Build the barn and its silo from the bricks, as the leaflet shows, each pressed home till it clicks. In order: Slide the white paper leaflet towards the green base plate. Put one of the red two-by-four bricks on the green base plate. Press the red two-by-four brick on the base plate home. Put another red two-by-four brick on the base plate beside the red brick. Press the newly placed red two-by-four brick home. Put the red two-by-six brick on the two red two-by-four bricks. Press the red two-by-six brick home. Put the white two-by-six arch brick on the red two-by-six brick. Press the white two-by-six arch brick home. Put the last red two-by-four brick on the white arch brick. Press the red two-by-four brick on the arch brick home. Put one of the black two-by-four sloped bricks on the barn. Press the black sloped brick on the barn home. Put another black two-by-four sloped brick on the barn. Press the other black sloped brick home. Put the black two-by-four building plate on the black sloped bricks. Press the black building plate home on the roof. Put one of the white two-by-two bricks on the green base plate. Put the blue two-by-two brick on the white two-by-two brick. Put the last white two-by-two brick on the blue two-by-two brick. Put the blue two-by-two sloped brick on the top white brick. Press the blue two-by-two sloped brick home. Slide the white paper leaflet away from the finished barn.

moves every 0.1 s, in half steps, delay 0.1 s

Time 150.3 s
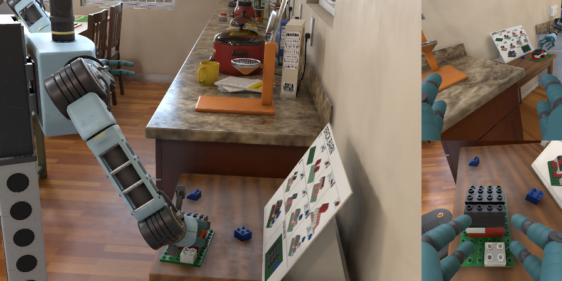C521 R489649510520553582597499477045t518469631i519530631m481530631r481469631e434563492 L420611711575507434434521428112t519566631i519434631m481434631r481566631e343550713

R481396492e449444518
R482410493e459452518
R487432494e470466514
R490454497
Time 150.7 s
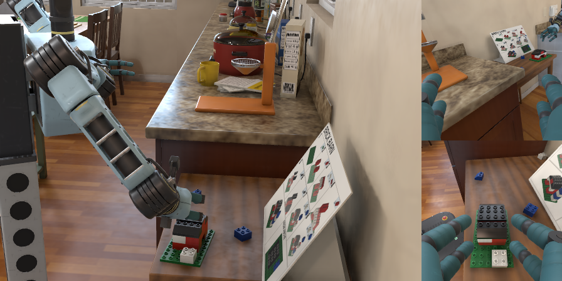C521 R486633508520553582597499477045t518469631i519530631m481530631r481469631e426554495 L420611711575507434434521428112t519566631i519434631m481434631r481566631e343550713

hold
hold
hold
hold
hold
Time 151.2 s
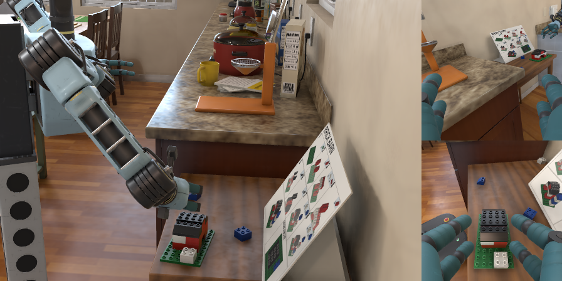C521 R485630508519553583597499478045t518469631i519530631m481530631r481469631e425553495 L420611711575507434434521428112t519566631i519434631m481434631r481566631e343550713

R504500501
R512504504497498495500
R524510512493496489500
R540518520490494481500
R557524528484492472500e519510495
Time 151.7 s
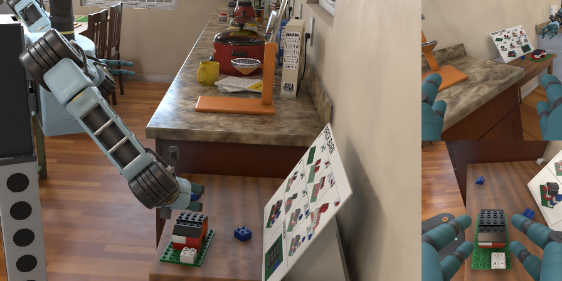C521 R487631509520554582598496479045t518469631i519530631m481530631r481469631e426554495 L420611711575507434434521428112t519566631i519434631m481434631r481566631e343550713

R575530538481490464500e525512495
R589532546475490454500e531514494
R604532556472488446500e533518494
R616530566467488439500e536522493
